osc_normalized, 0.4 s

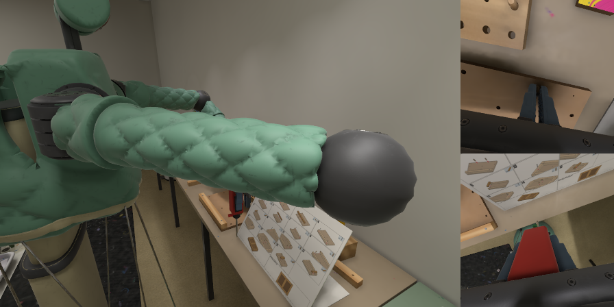R 480 -127 1049, -1 0 -100, 2 -100 0, 42. L 634 160 833, 0 1 -100, 15 -99 0, 6. Base. Camera 250 -824 1515, 27 89 -36, 95 -31 -3

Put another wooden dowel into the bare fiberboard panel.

[-0.003, 0.001, 0.001, 0.000, 0.000, 0.000, 0.42, -0.002, 0.005, -0.032, 0.000, 0.000, 0.000, 1.00, 0.000, 0.000, 0.000]
